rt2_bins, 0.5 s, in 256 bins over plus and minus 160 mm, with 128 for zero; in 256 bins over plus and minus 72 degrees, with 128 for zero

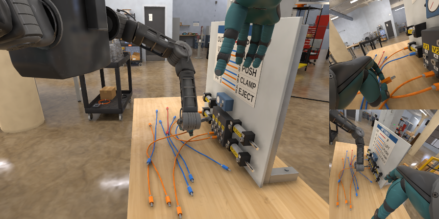R 512 -244 513, -17 7 -98, 39 92 0, 96, tips 15 -12 123, 21 106 124, 4 106 125, -13 107 122. L 384 290 67, 12 39 -91, 56 -79 -26, 2, tips 17 -35 106, 18 -58 107, 7 -45 63, -10 -43 55. Base. Camera 478 -629 575, -22 90 -38, 97 24 0

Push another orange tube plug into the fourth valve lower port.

0 128 128 128 128 128 128 0 128 128 128 128 128 128 128 128 128 128 128 128 188 115 103 136 132 103 255 129 122 122 130 134 122 128 128 128 128 128 128 128 128 128
